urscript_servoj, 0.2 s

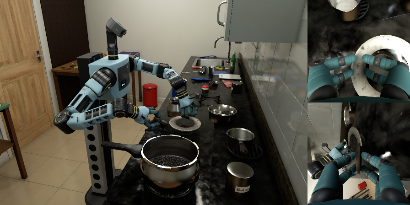R joints -38 47 49 131 -77 64 -40, 405 -318 211, 62 61 -50, -36 -34 -87, 7, tips 18 -11 130, 19 12 129, -19 11 129, -19 -11 130. L joints 82 -8 -82 62 55 -77 146, 571 -136 150, 47 -13 -88, -27 -96 0, 9, tips 18 14 106, 19 -11 105, -19 -18 108, -19 19 109. Torso joints 716. Base. Camera 650 -1324 735, -23 89 -38, 97 25 -1
servoj([-0.6596, 0.8152, 0.8602, 2.2852, -1.3476, 1.1236, -0.7034]) # right
rq_move(240) # right
set_thumb([0.018, -0.011, 0.130]) # right
set_index([0.019, 0.012, 0.129]) # right
set_middle([-0.019, 0.011, 0.129]) # right
set_ring([-0.019, -0.011, 0.130]) # right
servoj([1.4227, -0.1423, -1.4353, 1.0907, 0.9528, -1.3464, 2.5475]) # left
rq_move(234) # left
set_thumb([0.018, 0.014, 0.106]) # left
set_index([0.019, -0.011, 0.105]) # left
set_middle([-0.019, -0.018, 0.108]) # left
set_ring([-0.019, 0.019, 0.109]) # left
set_torso([0.716])
set_base([0.000, 0.000, 0.0000])

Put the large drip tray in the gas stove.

servoj([-0.6596, 0.8141, 0.8612, 2.2854, -1.3462, 1.1240, -0.7038]) # right
rq_move(255) # right
set_thumb([0.018, 0.009, 0.120]) # right
set_index([0.019, -0.015, 0.115]) # right
set_middle([-0.019, -0.021, 0.108]) # right
set_ring([-0.019, 0.024, 0.105]) # right
servoj([1.4029, -0.1505, -1.4463, 1.0755, 0.9390, -1.3267, 2.5499]) # left
rq_move(235) # left
set_thumb([0.019, 0.014, 0.106]) # left
set_middle([-0.019, -0.012, 0.104]) # left
set_ring([-0.019, 0.012, 0.104]) # left
set_base([0.000, 0.000, -0.0002])
